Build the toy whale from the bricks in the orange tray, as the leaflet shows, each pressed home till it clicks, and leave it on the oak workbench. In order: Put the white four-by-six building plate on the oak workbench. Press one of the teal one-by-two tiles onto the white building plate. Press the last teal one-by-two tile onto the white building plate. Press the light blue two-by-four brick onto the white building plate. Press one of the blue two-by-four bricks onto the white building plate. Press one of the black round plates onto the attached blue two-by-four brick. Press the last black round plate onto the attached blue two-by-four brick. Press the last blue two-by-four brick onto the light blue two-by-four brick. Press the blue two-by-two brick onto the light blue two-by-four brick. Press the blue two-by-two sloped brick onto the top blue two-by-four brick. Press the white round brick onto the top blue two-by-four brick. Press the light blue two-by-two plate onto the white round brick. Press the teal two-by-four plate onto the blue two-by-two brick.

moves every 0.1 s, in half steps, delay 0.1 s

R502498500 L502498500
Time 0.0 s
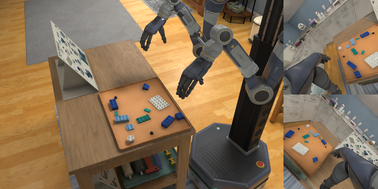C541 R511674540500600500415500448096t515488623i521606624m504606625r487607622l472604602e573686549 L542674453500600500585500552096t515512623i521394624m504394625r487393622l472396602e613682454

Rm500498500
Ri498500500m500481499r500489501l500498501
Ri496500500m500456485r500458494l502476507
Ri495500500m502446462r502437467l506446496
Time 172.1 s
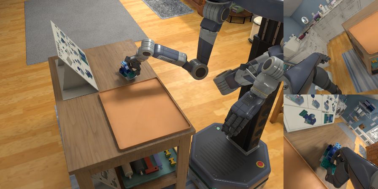C541 R482720544500600499442501582008t518530608i518561608m506545562r490543556l478542551e566707529 L580687414500600500585500552096t515512623i521394624m504394625r487393622l472396602e587688476

R499506506486500490500
R499508506487500492500
R499508504
R498508502500500498500
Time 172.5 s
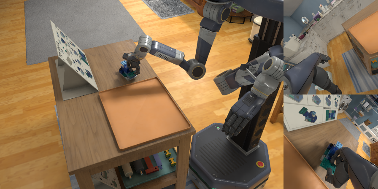C541 R481720544506599490442512581008t518529608i519561607m506545562r490543556l478542551e562705528 L580687414500600500585500552096t515512623i521394624m504394625r487393622l472396602e587688476

R500508502504500501500
R500508502507500503500t500509494i500495499
R500508502507500503500
R501506504506500501500
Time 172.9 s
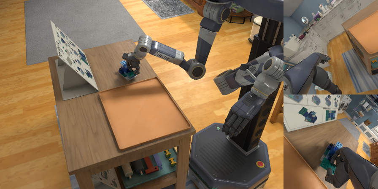C541 R481720545505600492442510581008t517529608i518561607m506545562r490543556l478542551e562705528 L580687414500600500585500552096t515512623i521394624m504394625r487393622l472396602e587688476

R503502504507500503500
R504498501509500507500
R504498499
hold
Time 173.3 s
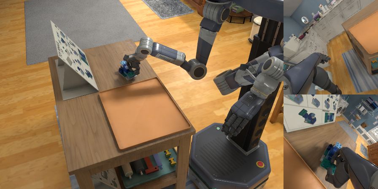C541 R481720545502600497442503581008t517530607i518561608m506545562r490543556l478542551e564706529 L580687414500600500585500552096t515512623i521394624m504394625r487393622l472396602e587688476

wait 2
Rt501504498i501497499
Rt500499500i500499500
Rt500498500i500501500
Rt500497500i500503500
Rt500498500
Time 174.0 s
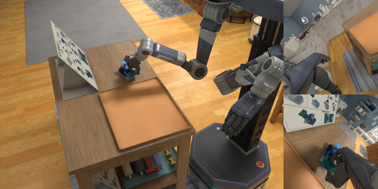C541 R481720545501600498442502581009t517530607i518562608m506545562r490543556l478542551e565707529 L580687414500600500585500552096t515512623i521394624m504394625r487393622l472396602e587688476

Rt500499500m500500501
Rt500501500i499502500
Ri499501500
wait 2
R502478502t499491500i499508500m500499503r500500503l500499501
